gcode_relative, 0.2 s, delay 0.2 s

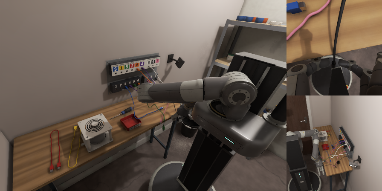R -122 -333 787, -4 -32 -95, -97 23 -4, 23, tips 0 -24 158, 30 125 157, 0 22 160, -30 125 157. Base. Camera 655 163 1562, -52 -66 -55, -81 58 7

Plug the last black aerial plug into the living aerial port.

G91 G1 X0.0 Y0.0 Z0.0 A0.0 B0.0 C0.0 S7.8
M100 (thumb) 0.0 1.2 0.0
M100 (middle) 0.0 -3.8 0.0
